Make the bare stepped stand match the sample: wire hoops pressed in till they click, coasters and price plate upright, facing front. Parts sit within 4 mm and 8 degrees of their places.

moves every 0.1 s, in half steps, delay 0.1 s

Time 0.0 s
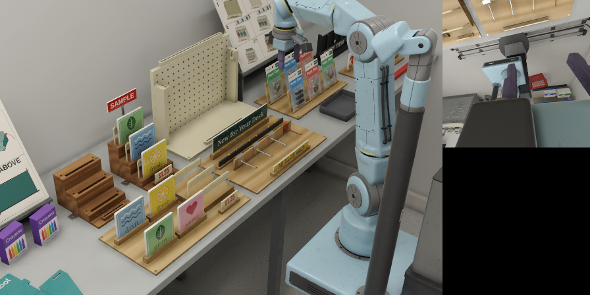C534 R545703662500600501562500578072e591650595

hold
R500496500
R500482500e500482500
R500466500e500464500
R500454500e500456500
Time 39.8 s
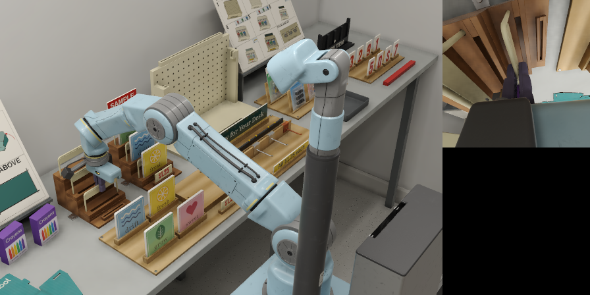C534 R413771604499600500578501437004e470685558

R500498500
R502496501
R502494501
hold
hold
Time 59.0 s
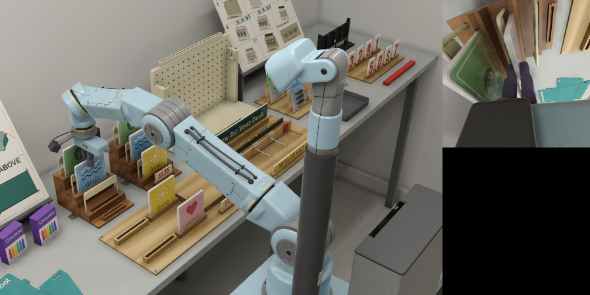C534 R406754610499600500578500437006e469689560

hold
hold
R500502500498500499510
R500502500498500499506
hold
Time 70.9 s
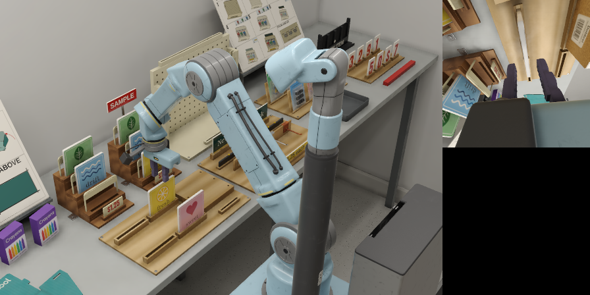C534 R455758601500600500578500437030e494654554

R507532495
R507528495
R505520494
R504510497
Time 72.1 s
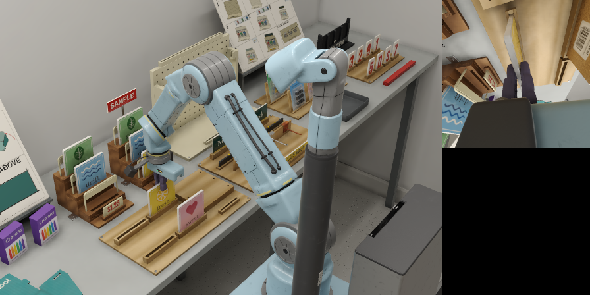C534 R457766599500600500578500437007e493657556

hold
hold
R500482500
R500466500
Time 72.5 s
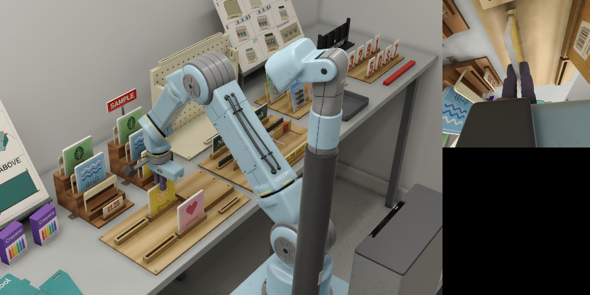C534 R457766599500600500578500437006e493657556

R496458500
R486462502
R460460505
R435458506
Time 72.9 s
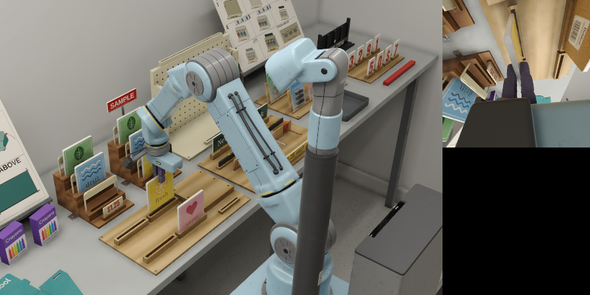C534 R455758600500600500578500437006e494654553

R414470507e470524503
R403482510e460538509
R398494512
R398506508
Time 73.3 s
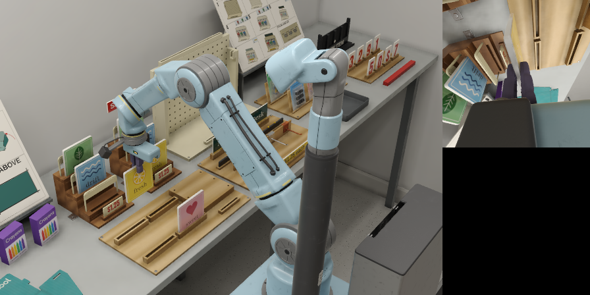C534 R441752601500600499578500437006e488658552

R410520507501500503500
R424528509
R450532506
R474530503
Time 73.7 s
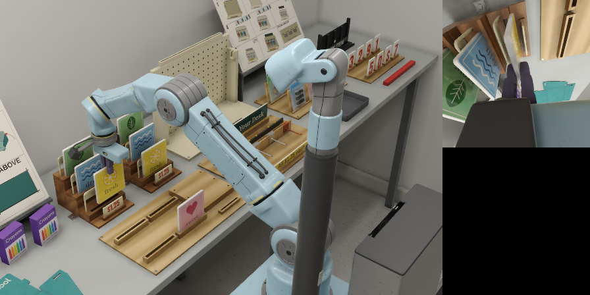C534 R420754602499600499578500437006e476672555

R490516502
hold
hold
hold
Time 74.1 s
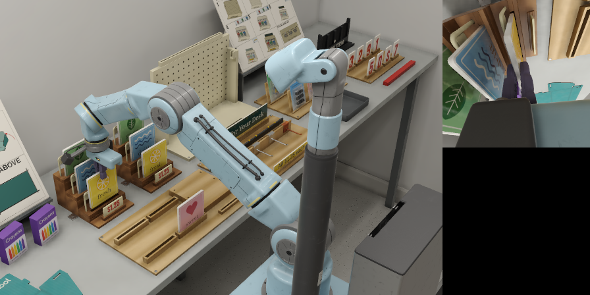C534 R415759603499600500578501437006e473676556

R503502499
R503506499500498500500
R501508498
R501510498
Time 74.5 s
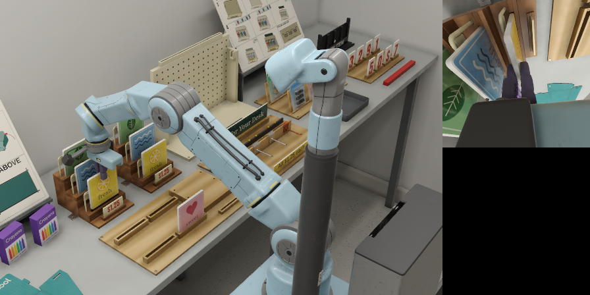C534 R415760603499600500578501438006e474676556

R500510500
R500508500
R500512500
R500500500
hold
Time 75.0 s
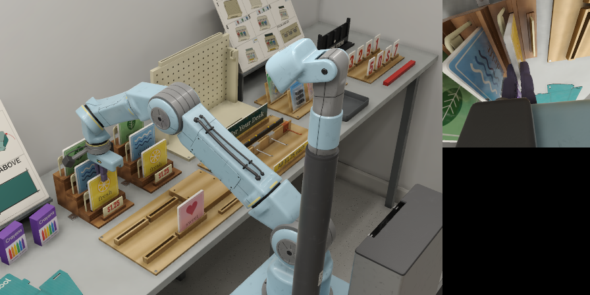C534 R415761603499600499578501438006e473677556

hold
hold
hold
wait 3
R499500502
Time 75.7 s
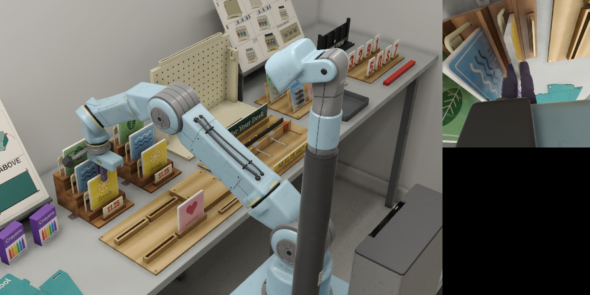C534 R415761603499600500578501438006e473676556

R499504502
R500508500
R500508500
R500508500
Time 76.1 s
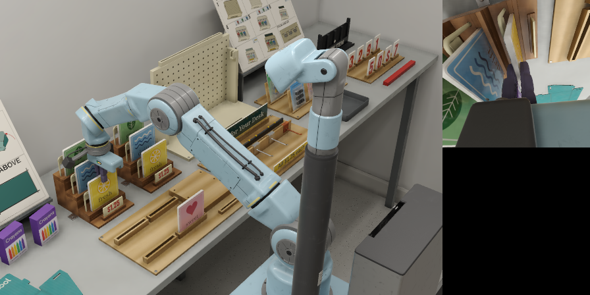C534 R415762603499600500578501438006e473677556

R500510500
R501512498
hold
R500502500
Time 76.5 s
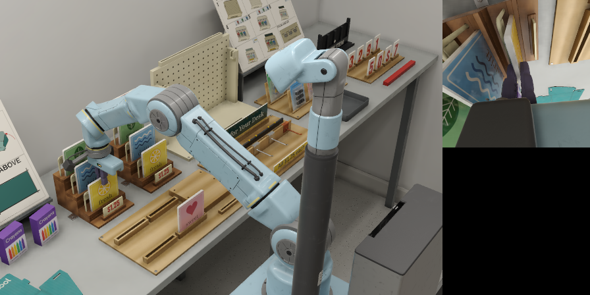C534 R415764603499600500578501438006e473678556

hold
hold
R500502500500500500510
R500502500500500500506
hold
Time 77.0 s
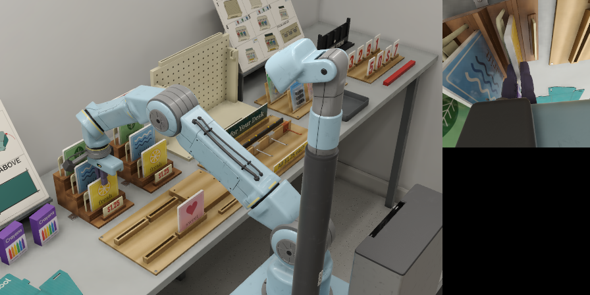C534 R415764603499600500578501438007e472678556

hold
R500490500
R496470503
R496452503
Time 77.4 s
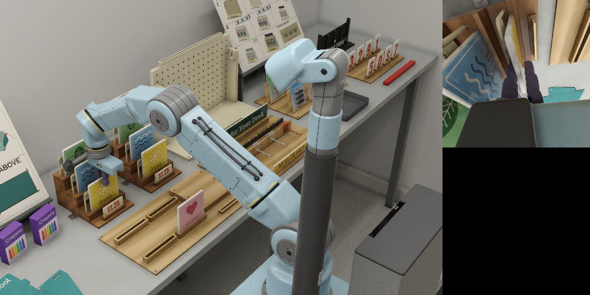C534 R415764603499600500578501438012e473678556

R497442501
R497434487
R495428460
R494432430500500500518
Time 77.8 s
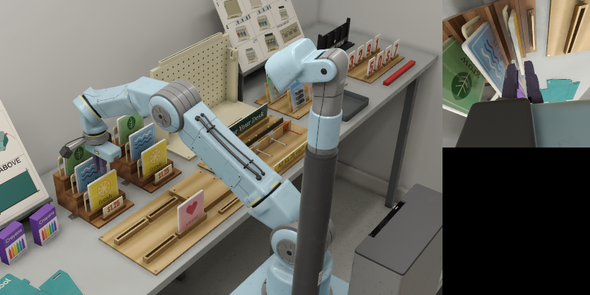C534 R414752602499600500578501438012e474673554

R493446410
R493462401
R492468400
R493472410
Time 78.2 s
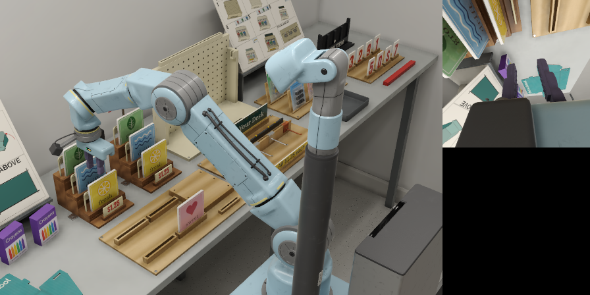C534 R413740584499600500578501438030e478661541

R495478433
R498488459
R498494481
hold
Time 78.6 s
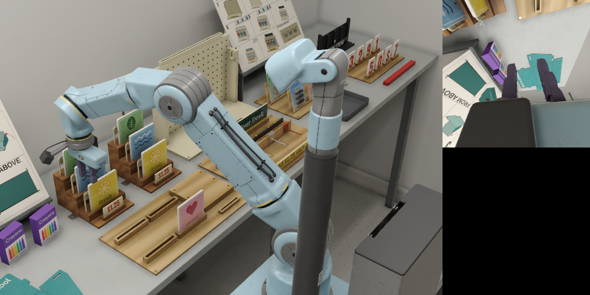C534 R412735570499600500578501438030e480655532

hold
hold
R495500520500500500496
R488498543503500504500
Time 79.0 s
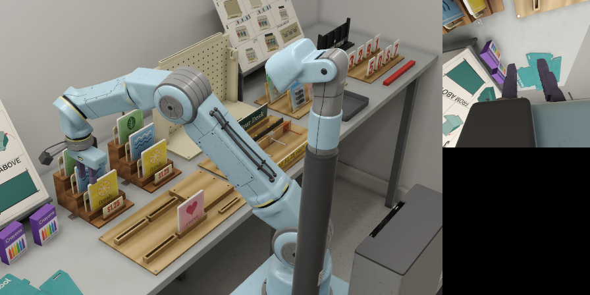C534 R412734569499600500578501438030e480655532

R480498568504500506500
R475494586505500507500
R471496595507500508500
R469496599507500508500
